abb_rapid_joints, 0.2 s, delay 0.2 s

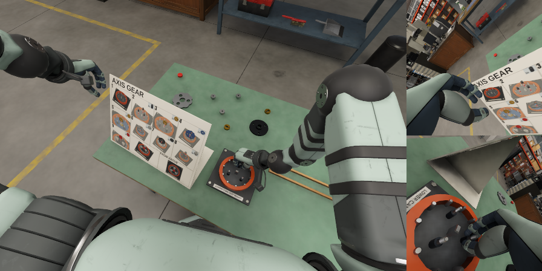R joints 109 -9 -6 115 -42 26 -64, 396 -73 46, 1 0 -100, 50 87 0, 5, tips 13 29 104, 20 47 106, 5 46 106, -8 37 47. L joints 167 79 42 125 83 4 -39, 419 382 338, 0 0 -100, -99 -17 0, 18, tips 12 -23 105, 20 -54 105, 5 -54 105, -8 -34 55. Torso joints 801. Base. Head 12 60. Camera 118 16 717, 49 10 -87, 21 -98 0
T_ROB_R: MoveAbsJ [109.5,-8.5,-5.8,115.4,-41.5,25.7,-64.4], vmax, fine, tool0;
T_ROB_R: g_MoveTo 5.0;
T_ROB_R: Set_thumb [12.8,29.1,104.3];
T_ROB_R: Set_index [20.2,47.2,105.7];
T_ROB_R: Set_middle [4.9,46.2,105.6];
T_ROB_R: Set_ring [-8.4,36.6,46.8];
T_ROB_L: MoveAbsJ [166.7,79.0,41.8,124.9,82.8,3.6,-39.1], vmax, fine, tool0;
T_ROB_L: g_MoveTo 18.1;
T_ROB_L: Set_thumb [12.2,-23.5,104.8];
T_ROB_L: Set_index [20.1,-54.2,105.2];
T_ROB_L: Set_middle [5.1,-54.2,104.8];
T_ROB_L: Set_ring [-8.2,-33.9,55.2];
Set_torso [800.8];
Set_base [0.0,0.0,0.0];
Set_head [12.0,60.0];

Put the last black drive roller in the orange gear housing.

T_ROB_R: MoveAbsJ [109.4,-8.5,-5.8,115.2,-41.4,25.7,-64.3], vmax, fine, tool0;
T_ROB_R: g_MoveTo 10.1;
T_ROB_R: Set_thumb [12.8,25.1,104.2];
T_ROB_R: Set_index [20.1,51.0,105.2];
T_ROB_R: Set_middle [4.9,50.8,104.5];
T_ROB_R: Set_ring [-8.4,36.7,46.7];
T_ROB_L: MoveAbsJ [166.7,78.9,41.8,124.9,82.8,3.6,-39.1], vmax, fine, tool0;
T_ROB_L: g_MoveTo 18.3;
T_ROB_L: Set_thumb [12.2,-23.3,104.9];
T_ROB_L: Set_index [20.1,-54.7,105.3];
T_ROB_L: Set_middle [5.1,-54.2,104.7];
T_ROB_L: Set_ring [-8.2,-34.2,55.0];
Set_base [0.3,0.2,0.0];
Set_head [11.9,60.0];
